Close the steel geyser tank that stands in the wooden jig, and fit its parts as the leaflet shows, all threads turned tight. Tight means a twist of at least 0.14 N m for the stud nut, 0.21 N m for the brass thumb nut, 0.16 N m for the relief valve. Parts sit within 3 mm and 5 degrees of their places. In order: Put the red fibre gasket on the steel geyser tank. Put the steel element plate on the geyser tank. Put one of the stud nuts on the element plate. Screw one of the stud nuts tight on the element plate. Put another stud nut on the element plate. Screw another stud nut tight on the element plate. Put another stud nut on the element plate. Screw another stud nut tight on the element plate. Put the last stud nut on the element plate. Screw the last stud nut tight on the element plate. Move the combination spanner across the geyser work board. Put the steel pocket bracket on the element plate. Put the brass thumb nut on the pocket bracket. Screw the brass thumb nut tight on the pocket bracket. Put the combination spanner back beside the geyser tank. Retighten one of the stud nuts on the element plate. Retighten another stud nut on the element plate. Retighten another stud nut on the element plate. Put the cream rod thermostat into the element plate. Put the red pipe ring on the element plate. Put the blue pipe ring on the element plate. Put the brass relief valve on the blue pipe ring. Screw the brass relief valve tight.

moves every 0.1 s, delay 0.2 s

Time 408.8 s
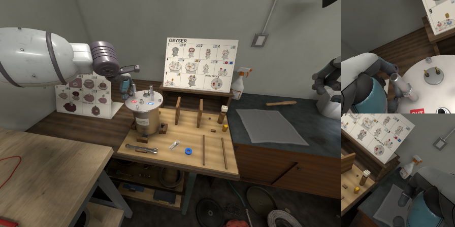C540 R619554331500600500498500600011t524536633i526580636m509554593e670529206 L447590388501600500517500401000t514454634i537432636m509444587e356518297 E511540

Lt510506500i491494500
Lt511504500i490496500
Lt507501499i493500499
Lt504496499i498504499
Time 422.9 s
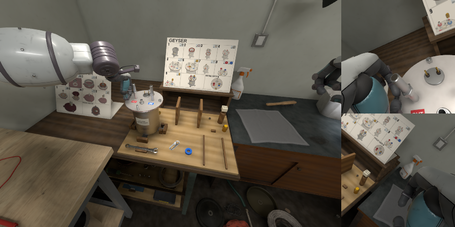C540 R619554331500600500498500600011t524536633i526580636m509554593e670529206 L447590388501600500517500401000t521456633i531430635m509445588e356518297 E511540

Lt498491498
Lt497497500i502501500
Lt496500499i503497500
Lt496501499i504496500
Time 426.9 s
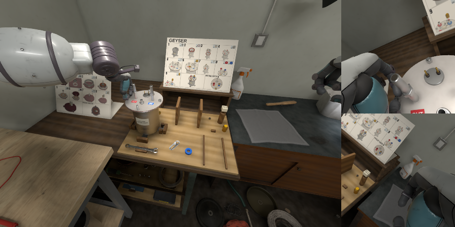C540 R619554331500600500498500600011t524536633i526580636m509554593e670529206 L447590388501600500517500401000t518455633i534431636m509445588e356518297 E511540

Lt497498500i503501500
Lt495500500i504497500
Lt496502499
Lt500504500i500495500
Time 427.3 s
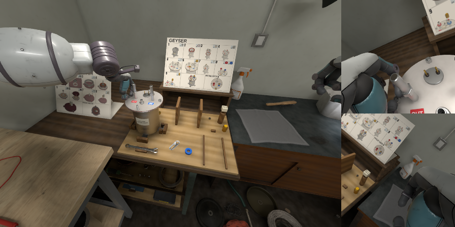C540 R619554331500600500498500600011t524536633i526580636m509554593e670529206 L447590388501600500517500401000t514453634i536434635m509445588e356518297 E511540

Lt507506500i494494500
Lt512506500i490494500
Lt511505500i490496500
Lt507500499i495501499
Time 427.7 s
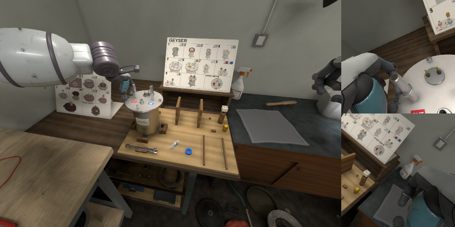C540 R619554331500600500498500600011t524536633i526580636m509554593e670529206 L447590388501600500517500401004t519460633i532426636m509445588e356518297 E511540

Lt503495499i499505499
Lt502491498i501508498
Lt500492498i501507498
Lt499494499
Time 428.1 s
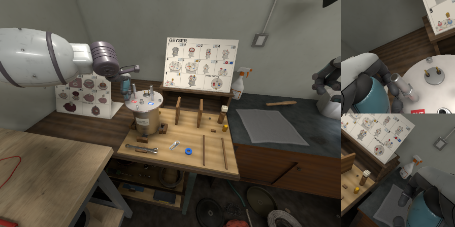C540 R619554331500600500498500600011t524536633i526580636m509554593e670529206 L447590388501600500517500401000t525458633i528429634m509445588e356518297 E511540

Lt498494498i501506498
Lt497494498i502506498
Lt496493498i503507498
Lt496492498i504507498
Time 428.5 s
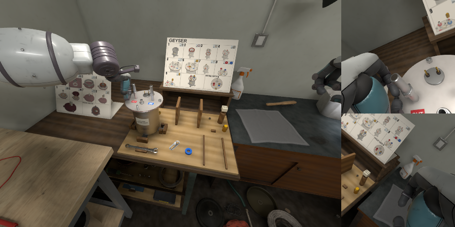C540 R619554331500600500498500600011t524536633i526580636m509554593e670529206 L447590388501600500517500401000t524457633i528429636m509445588e356518297 E511540

Lt496492498i503507497
Lt497491498i502508497
hold
Lt497496499i503502499
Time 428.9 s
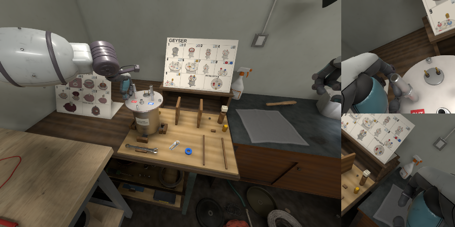C540 R619554331500600500498500600011t524536633i526580636m509554593e670529206 L447589388501600500517500401000t517455634i534432636m509445588e356518297 E511540

Lt496499499i504499499
Lt496501499i504496500
Lt498503499i501495500
Lt504506500i496494500
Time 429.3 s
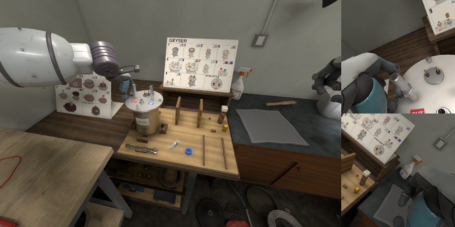C540 R619554331500600500498500600011t524536633i526580636m509554593e670529206 L447590388501600500517500401000t512454633i538432635m509445588e356518297 E511540

Lt510507500i491494500
Lt512505500i489496500
Lt509501500i493499500
Lt504496499i497504499
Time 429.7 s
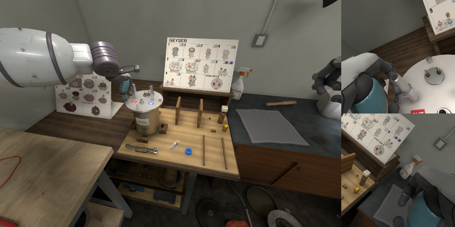C540 R619554331500600500498500600011t524536633i526580636m509554593e670529206 L447590388501600500517500401006t521461633i530425635m509445588e356518297 E511540

Lt502492499i501507499
Lt501492499i501508499
Lt499494499i501506499
Lt498494498
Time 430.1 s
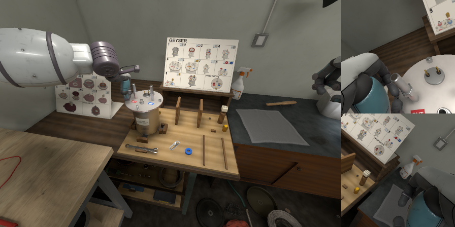C540 R619554331500600500498500600011t524536633i526580636m509554593e670529206 L447590388501600500517500401000t525458633i527429635m509445588e356518297 E511540

Lt497494497i502506497
Lt497493497i503506497
Lt496493497i504507497
Lt496492498
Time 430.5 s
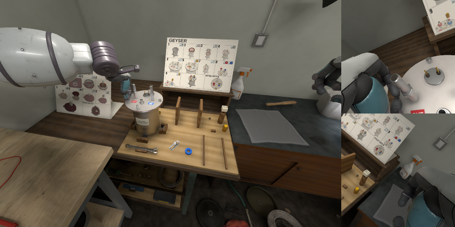C540 R619554331500600500498500600011t524536633i526580636m509554593e670529206 L447590388501600500517500401000t522456633i529429636m509445588e356518297 E511540

Lt497491498i503508497
Lt498491498
Lt499491498i500507498
Lt496498499i502500500
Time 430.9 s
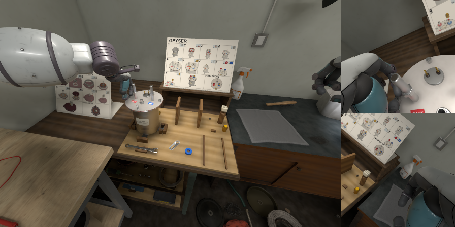C540 R619554331500600500498500600011t524536633i526580636m509554593e670529206 L447590388501600500517500401000t516455634i535433635m509445588e356518297 E511540

Lt495500499i503497500
Lt497502499i504496500
Lt502505500i500494500
Lt508507500i493494500
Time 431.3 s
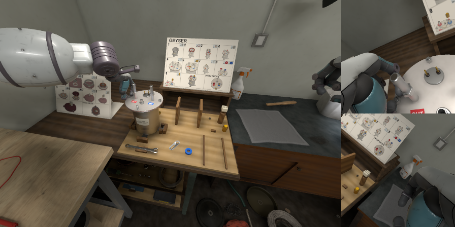C540 R619554331500600500498500600011t524536633i526580636m509554593e670529206 L447590388501600500517500401000t511454633i538431635m509445588e356518297 E511540

Lt512506500i489494500
Lt510503500i491498500
Lt506498499i495502499
Lt503494499i499506499
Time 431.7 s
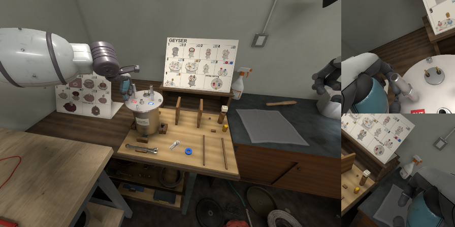C540 R619554331500600500498500600011t524536633i526580636m509554593e670529206 L447590388501600500517500401006t522461633i530425635m509445588e356518297 E511540

Lt501491498i501508498
Lt499493499i501507499
hold
Lt498494498i501506498
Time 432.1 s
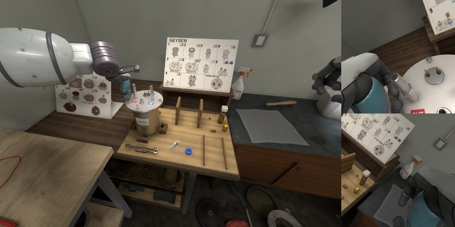C540 R619554331500600500498500600011t524536633i526580636m509554593e670529206 L447590388501600500517500401000t525458633i527429635m509445588e356518297 E511540

Lt498493497i503506497
Lt497493497i504506497
Lt496492497i504507497
Lt497491498i503507498
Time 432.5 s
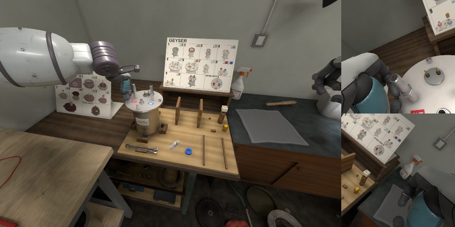C540 R619554331500600500498500600011t524536633i526580636m509554593e670529206 L447590388501600500517500401000t522457633i529430636m509445588e356518297 E511540

Lt497491498i501508497
Li500507498
Lt496497499i502501499
Lt496499499i504498499
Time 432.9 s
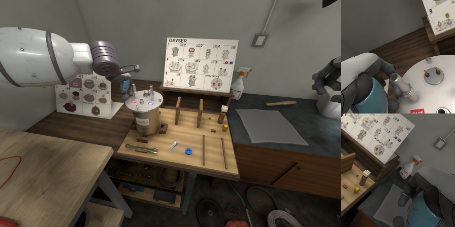C540 R619554331500600500498500600011t524536633i526580636m509554593e670529206 L447590388501600500517500401000t516455634i535433636m509445588e356518297 E511540

Lt496501499i504496500
Lt499503500i501495501
Lt505506500i495494500
Lt511507500i490494500
